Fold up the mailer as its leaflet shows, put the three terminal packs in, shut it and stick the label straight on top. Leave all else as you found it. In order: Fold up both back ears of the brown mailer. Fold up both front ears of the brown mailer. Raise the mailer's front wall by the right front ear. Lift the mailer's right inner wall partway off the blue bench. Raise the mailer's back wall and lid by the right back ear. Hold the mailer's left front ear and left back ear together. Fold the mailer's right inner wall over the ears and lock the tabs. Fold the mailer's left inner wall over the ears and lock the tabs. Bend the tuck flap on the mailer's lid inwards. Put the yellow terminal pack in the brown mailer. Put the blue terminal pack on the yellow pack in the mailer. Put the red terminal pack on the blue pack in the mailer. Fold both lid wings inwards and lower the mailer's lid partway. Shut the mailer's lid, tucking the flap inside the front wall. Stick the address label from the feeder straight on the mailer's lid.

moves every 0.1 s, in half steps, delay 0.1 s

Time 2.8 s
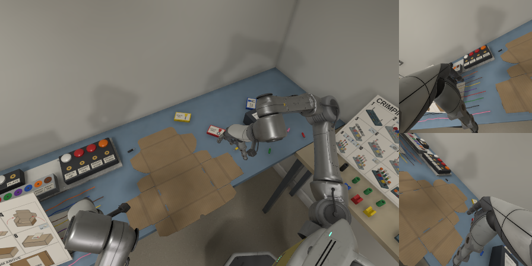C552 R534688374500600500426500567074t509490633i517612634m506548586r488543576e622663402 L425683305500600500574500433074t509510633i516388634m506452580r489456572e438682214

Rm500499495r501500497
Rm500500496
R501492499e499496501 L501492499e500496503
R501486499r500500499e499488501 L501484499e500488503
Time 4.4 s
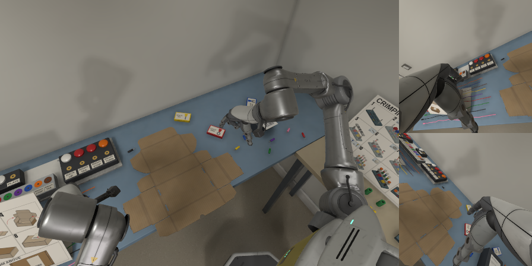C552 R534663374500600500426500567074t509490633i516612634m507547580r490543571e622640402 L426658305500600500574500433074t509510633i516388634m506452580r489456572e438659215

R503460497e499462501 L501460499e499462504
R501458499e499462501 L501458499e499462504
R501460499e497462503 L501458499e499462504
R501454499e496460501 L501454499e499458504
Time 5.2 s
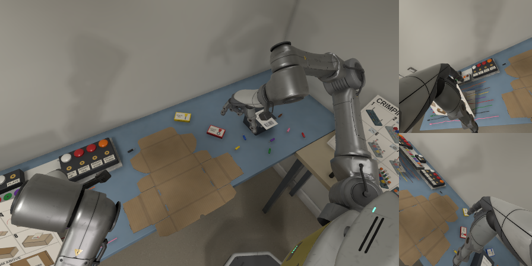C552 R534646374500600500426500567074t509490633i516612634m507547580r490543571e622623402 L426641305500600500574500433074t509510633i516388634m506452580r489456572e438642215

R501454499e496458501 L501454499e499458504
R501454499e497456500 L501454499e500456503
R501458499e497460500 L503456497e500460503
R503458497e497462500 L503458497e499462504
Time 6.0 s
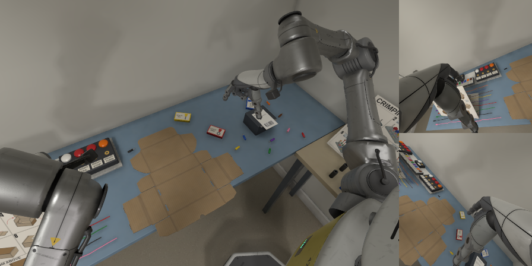C552 R534629374500600500426500567074t509490633i516612634m507547580r490543571e622605402 L425624305500600500574500433074t509510633i516388634m506452580r489456572e438625215

R503458497e497462500 L503458497e499462504
R503462497e499464501 L503460497e499464504
R501462499e497464503 L503462500e499464504
R503456500e497460503 L503456500e499460504
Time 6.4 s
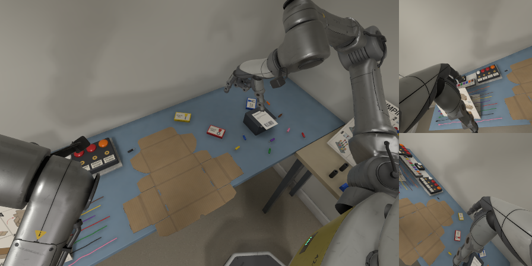C552 R534621374500600500426500567074t509490633i516612634m507547580r490543571e622597402 L425615305500600500574500433074t509510633i516388634m506452580r489456572e438616215

R503454500e499458501 L501454499e500458503
R503454497e497458500 L503454497e500458503
R503460497e496462501 L503460497e500462503
R501458499e496460501 L503456497e499460504
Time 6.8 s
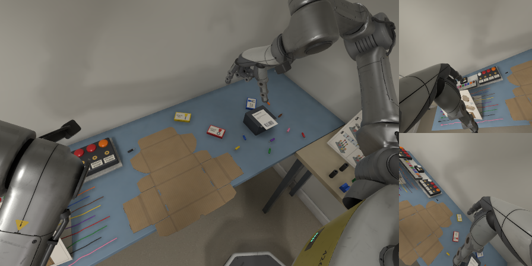C552 R534611374500600500426500567074t509490633i516612634m507547580r490543571e622588402 L425606305500600500574500433074t509510633i516388634m506452580r489456572e438607215

R501454499e496458501 L501454499e499458504
R501452499e497458500 L503452500e500456506
R503458497e497462500 L504458499e499462504
R504462499e499464501 L503462497e499466504
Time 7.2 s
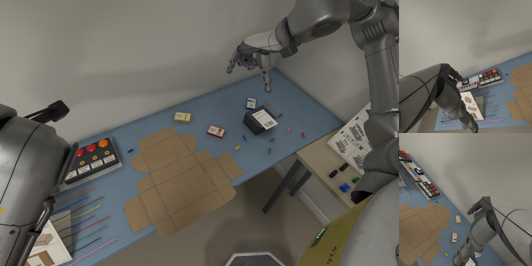C552 R534602374500600500426500567074t509490633i516612634m507547580r490543571e622579402 L425596305500600500574500433074t509510633i516388634m506452580r489456572e438598215

R503462497e497464503 L503462497e499464501
R501466499e497464503 L501466499e499464501
R501472499e499470501 L501472499e499470501
R501480499e499478501 L501480499e500480503
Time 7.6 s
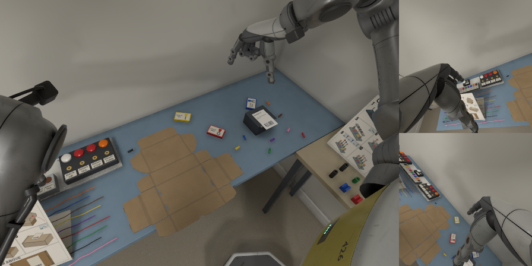C552 R534595374500600500426500567074t509490633i516612634m507547580r490543571e622571402 L425589305500600500574500433074t509510633i516388634m506452580r489456572e438590214

R503486497e496490501 L503486497
hold
hold
hold
B501500500
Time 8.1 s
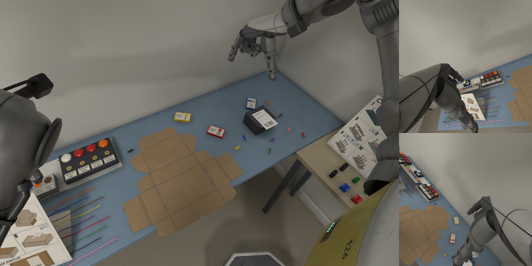C552 R534593374500600500426500567074t509490633i516612634m507547580r490543571e622568402 L425587305500600500574500433074t509510633i516388634m506452580r489456572e438587214

B508497500
B518493500
R500500506 B524490500
B521491500
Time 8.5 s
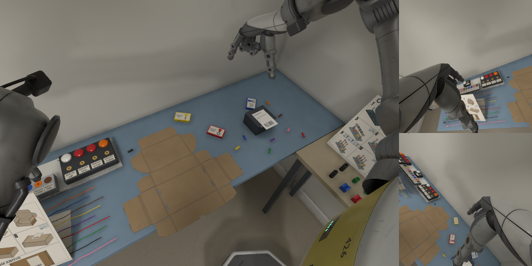C552 R533592375500600501426500567074t509490633i516612634m507547580r490543571e620568405 L424587306500600501574500433074t509510633i516388634m506453580r489456572e436587217

R500502508
hold
hold
hold
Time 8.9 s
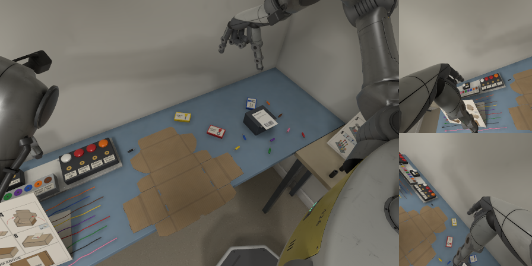C552 R528594386501600499426501568074t509490633i516612634m507547580r490543571e618568411 L420588317501600499574499432074t509510633i516388634m506453580r489456572e434587222

hold
hold
hold
hold
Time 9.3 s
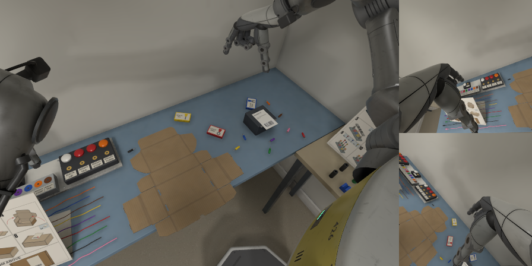C552 R530592381500600500426500567074t509490633i516612634m507547580r490543571e618568410 L422587312500600500574500433074t509510633i516388634m506453580r489456572e434587222

hold
hold
hold
L501500499
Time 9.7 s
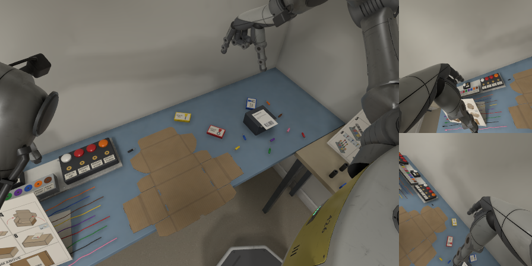C552 R529593383500600500426500567074t509490633i516612634m507547580r490543571e618567410 L421587314500600500574500433074t509510633i516388634m506453580r489456572e434587222

R497502503
hold
R500504497496500501500
R500512486489500503500 L504496496
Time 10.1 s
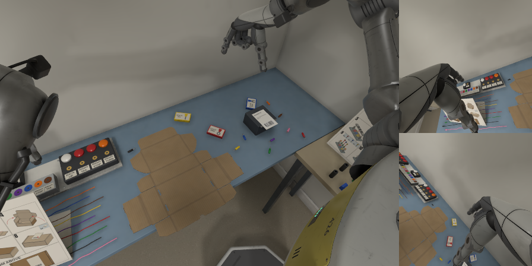C552 R529593383500600500426500567074t509490633i516612634m507547580r490543571e618568411 L421588314500600500574500433074t509510633i516388634m506453580r489456572e434587223

R498522476482498505500
R492534468470498508500e511524505
R489542459459500511500e520530505
R488546449448504511500e523538508
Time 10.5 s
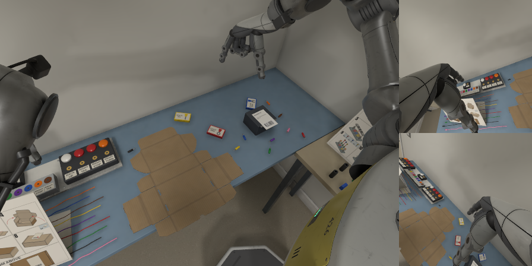C552 R528596379498599490426505567074t509490633i516612634m507547580r490543571e620571411 L421587313500600500574500433074t509510633i516388634m506453580r489456572e434587222

R488544441437508514500e527546507
R486538434425514514500e533552506
R473520418406522515500e517564508
R447488399379532511500e489586517
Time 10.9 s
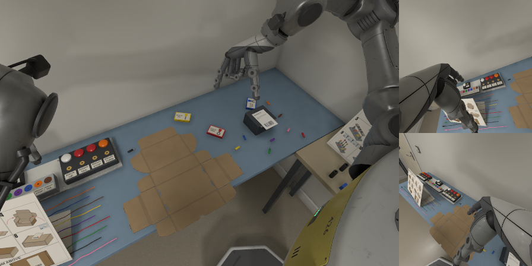C552 R524606364487584447428529563074t509490633i516612634m507547580r490543571e625579413 L421588314500600500574500433074t509510633i516388634m506453580r489456572e434587222

R426454401353542500500e461610521
R415432432336548486500e449630515
R412426485323552474500e460648504
R413440544311554460500e473660491
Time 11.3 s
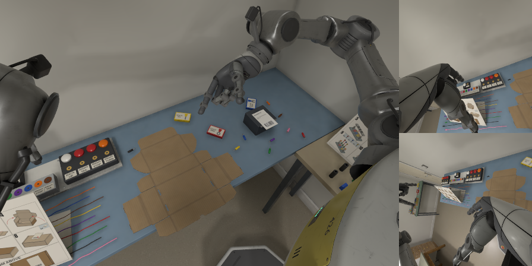C552 R509596344463505407442577527074t509490633i516612634m507547580r490543571e619599416 L421587313500600500574500433074t509510633i516388634m506453580r489456572e434587222

R417474601304552450500e478668474
R422530644299548443500e488676458
R433594668297546440500e499674441
R450660671297544440500e507668423
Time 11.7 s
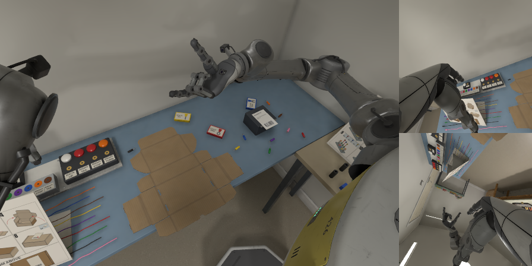C552 R489587365425437481464564432074t509490633i516612634m507547580r490543571e615631412 L421587313500600500574500433074t509510633i516388634m506453580r489456572e434587222

R473716649302542443500e515660409
R499752610311542449500e521644401
R524770567322542451500
R544762532341546452500
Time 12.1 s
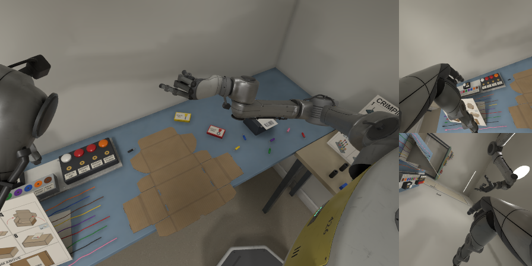C552 R482631399417510555446462425074t509490633i516612634m507547580r490543571e619662395 L421588314500600500574500433074t509510633i516388634m506453580r489456572e434587222

R560738507368546453500
R569696503403540451500e525538451
R574654501433532452500e522514480
R574622499451524456500e518502493
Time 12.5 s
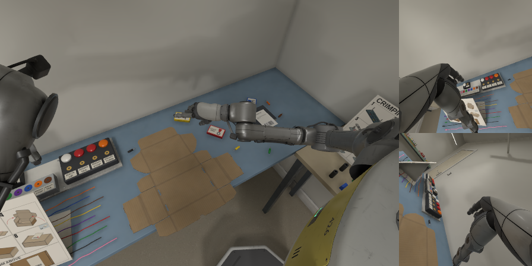C552 R494683403448580530416446498074t509490633i516612634m507547580r490543571e626677379 L421587313500600500574500433074t509510633i516388634m506453580r489456572e434587222

R565596493464518463500e515500495
R554570490473514471500e510498498
R537544491481510479500e503500500
R520522494488506489500
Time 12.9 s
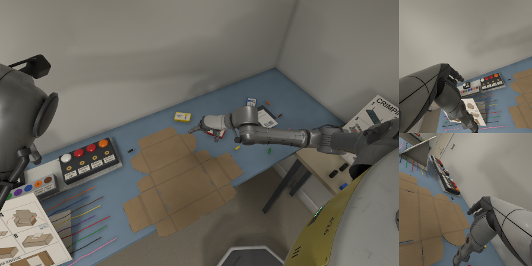C552 R509706401475596510406473523074t509490633i516612634m507547580r490543571e631678377 L421587314500600500574500433074t509510633i516388634m506453580r489456572e434587222

hold
hold
hold
hold
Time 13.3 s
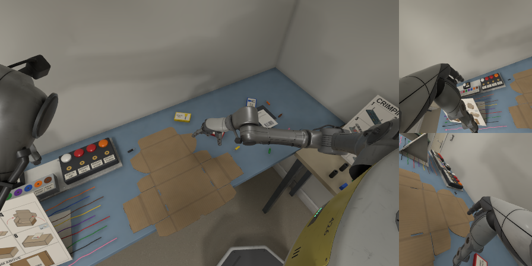C552 R511709400480598505406479526074t509490633i516612634m507547580r490543571e631678377 L421587313500600500574500433074t509510633i516388634m506453580r489456572e434587222

hold
R504496499
hold
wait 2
R501504499t500504501i500493502 L509540514501510501500t501496501i500506501
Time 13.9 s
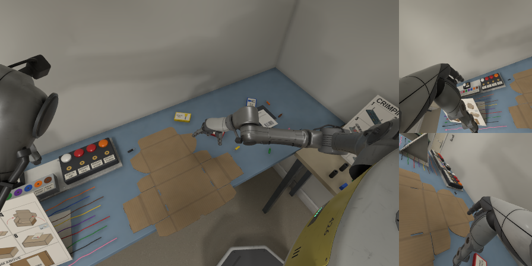C552 R511709400480598505406479526074t509490633i516612634m507547580r490543571e631678377 L421587313500600500574500433074t509510633i516388634m506453580r489456572e434587222

R501508499t501507501i500490502 L515580528504520501500t501493501i500509501
R501512499501498499500t501510501i500487501 L516602532504526501500t502490501i500512501
R501512499t502511500i500489500 L516600532506526500500t502489500i500511500
R501512499t501509500i500491498 L518602534507526501500t502490500i500511498
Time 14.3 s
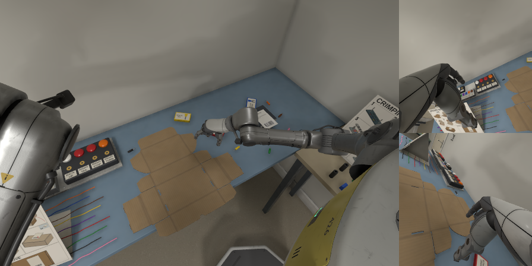C552 R511710400480598505406479526062t510497634i516602636m507547580r490543571e631678377 L423601318499600502566502424062t510503634i516397635m506453580r489456572e433596221

R503512497t502509498i500491494 L518600534507526501500t502491497i500511494
R503512497t502509494i500490491 L518600534506526503500t502491494i500510491
R503512500t502510491i500490490 L518598534504524501500t503490491i500510490
R501512501t503510490i500496495 L516600535506524500500t503490490i500504495
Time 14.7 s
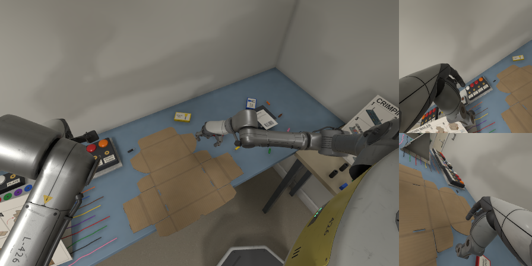C552 R511713400480598506405479525040t512511631i516587628m507547580r490543571e631679376 L427625327499600506548506412039t512489630i517414628m506453580r489456572e434610220

R503512500t501504495i500496497 L515600534507526501500t501496495i500504497
R501512499t501503497 L516600532507526501500t501498497
R501512499 L516598532506524503500t500499499
R501512499t500502498 L516598532506524503500
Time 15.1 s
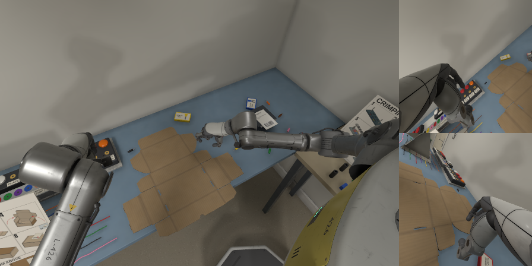C552 R511716400480598506405479525031t514518623i516581624m507547580r490543571e631680375 L429646334500600510531509405030t514482623i517419624m506453580r489456572e436624220

R501512499t499500502i500498499 L515600534507526501500t499500502i500502499
R501512499t500506501i501492498m500500498r500500498 L516600535506526500500t500494501i501508498m500500498r500500497
R501512499t500502500i500501500m500500501r499500500 L515598534506524503500t500499500i500499500m500501500r500500499
R501512499i500502500m500500501 L516598532506524503500
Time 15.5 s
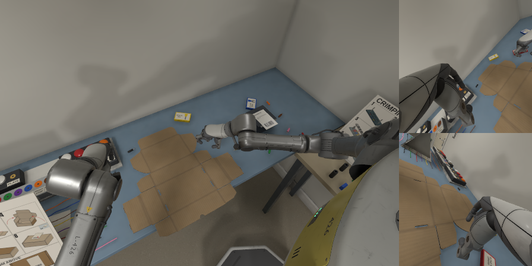C552 R511719400480598506405480525028t514519624i517579623m507547580r490543571e631680373 L432665341501599513515513402028t514481624i517422623m506452580r489456571e439636223

R503512500i499505501m500500501r500500501 L516600532507526501500i499495501m500500501r500500502
R503512500 L515600534507526501500r500500501
R501512499 L515598534506524503500
R501512499 L515598534506524503500
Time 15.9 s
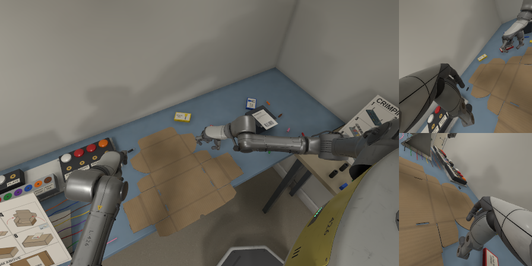C552 R511722400480598506405479525028t515520623i516581624m507547580r489543571e631681372 L435689350503599517494517402028t515480623i517419623m506453580r489456571e443646228

R501512499 L515598534506524503500
R501512499 L513598529504522501500
R501510499 L512598525504518501500
R503510497 L507594515504512501500
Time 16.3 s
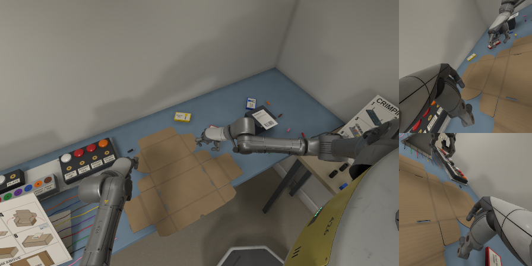C552 R511725401480598506405480525028t515520623i516581624m507547580r489543571e631682371 L438711357505598519478520405028t515480623i517419623m506453580r489456571e447652238

R503510497 L504586504
R501506499 L501558499
R500502497 L503530497
hold
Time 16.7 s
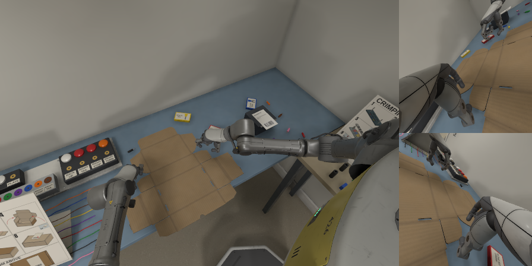C552 R512727401480598506406479525028t515520623i516581624m507547580r489543571e631682371 L439726358506598521474521406028t515480623i517419623m506453580r489456571e451659244

L501500499
hold
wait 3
L503496497
hold
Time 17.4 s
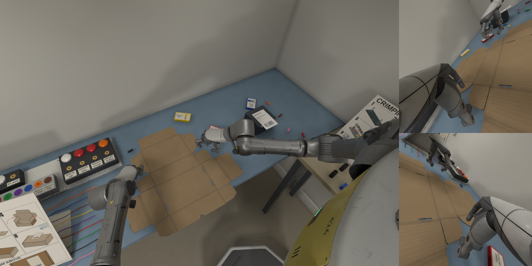C552 R511727400480598506406479525028t515520623i516581624m507547580r489543571e631683370 L439727358505598521474521406028t515480623i517419623m506453580r489456571e452659244

L503496497
hold
hold
hold
R503512497 L500514500
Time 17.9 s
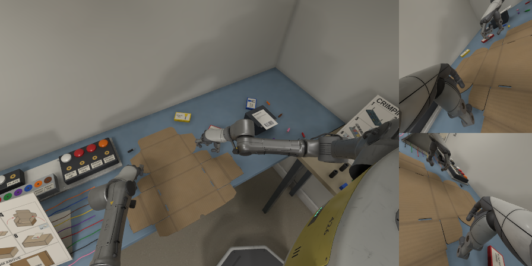C552 R511727400480598506406479525028t515520623i516581624m507547580r489543571e631683370 L439727358505598521474521406028t515480623i517419623m506453580r489456571e452659244

R503526497500502500500 L500530500
R503530497 L500534500
R503526497 L501526499499500501500
R501522496 L503520497
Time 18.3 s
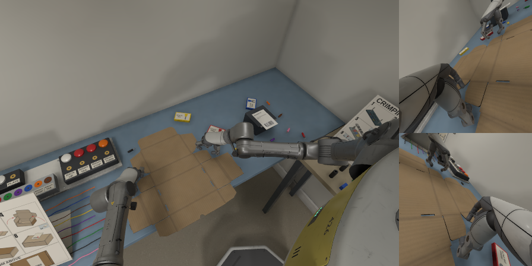C552 R512732400480598506406480526028t515520623i516581624m507547580r489543571e630684368 L438732358506598521474521406028t515480623i517419623m506453580r489456571e453661246

R500518497 L503516497
R501508499 L501510499
L501506499
Le499496507
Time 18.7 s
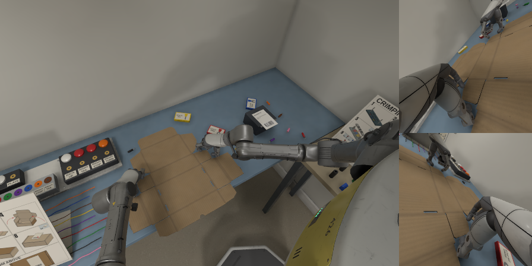C552 R512735400480598506406479526026t515522622i516581624m507547580r489543571e630685367 L438735358505598520474521406027t515479622i517419623m506453580r489456571e455662247

Rt500498501
hold
E498501
Rt499497501 E481507
